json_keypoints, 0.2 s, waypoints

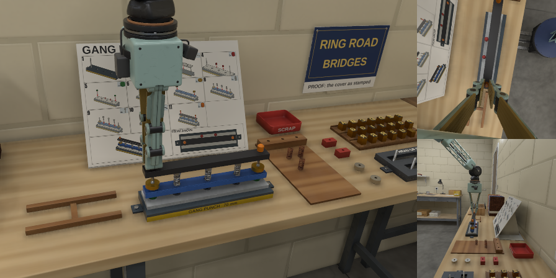R 794 496 129, 0 0 -100, -100 -1 0, 13. Camera 142 645 533, 81 -33 -48, -35 -94 6
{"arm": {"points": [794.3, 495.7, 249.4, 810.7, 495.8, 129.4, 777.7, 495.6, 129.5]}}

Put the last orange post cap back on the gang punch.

{"arm": {"points": [794.1, 495.7, 250.4, 820.3, 495.8, 130.5, 768.0, 495.5, 130.4]}}
